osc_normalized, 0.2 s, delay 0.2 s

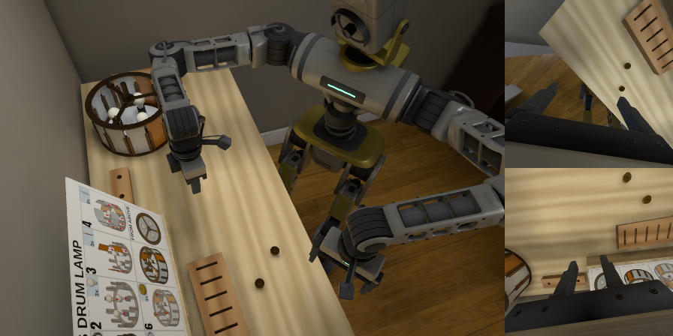R 460 -200 242, 0 0 -100, 52 86 0, 42. L 459 200 242, 0 0 -100, 0 -100 0, 110. Base. Camera 785 169 969, -50 -30 -81, -56 83 4

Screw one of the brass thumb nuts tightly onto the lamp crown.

[0.018, 0.082, -0.007, 0.000, 0.000, 0.069, 0.24, 0.000, 0.000, 0.000, 0.000, 0.000, 0.000, -1.00, 0.000, 0.000, 0.000]
